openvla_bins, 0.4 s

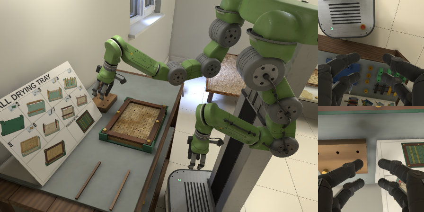R -276 -57 992, -40 74 55, -24 49 -84, 23, tips 18 -19 147, 18 19 146, -18 20 147, -18 -20 146. L 150 236 882, -10 82 56, -7 56 -83, 35, tips 19 25 146, 18 -25 147, -18 -25 147, -18 25 147. Base. Camera 665, 10 -82 -56

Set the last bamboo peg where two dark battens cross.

98 95 210 132 130 128 46 128 128 128 128 128 128 128 128 128 128 128 128 128 128 128 128 128 128 71 128 128 128 128 128 128 128 128 128 128 128 128 128 128 128
